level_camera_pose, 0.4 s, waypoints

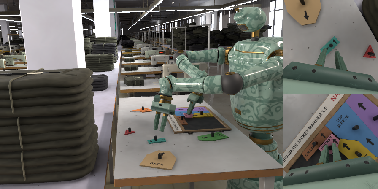R 260 449 1455, -29 94 19, 53 -1 85, 12. L 66 434 1168, -24 94 -24, -72 -1 69, 28. Base. Camera 491, -1 23 97, 100 3 0
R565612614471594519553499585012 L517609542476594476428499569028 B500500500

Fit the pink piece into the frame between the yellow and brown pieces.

R565612614471594519553499585000 L516609542476594476427499569028
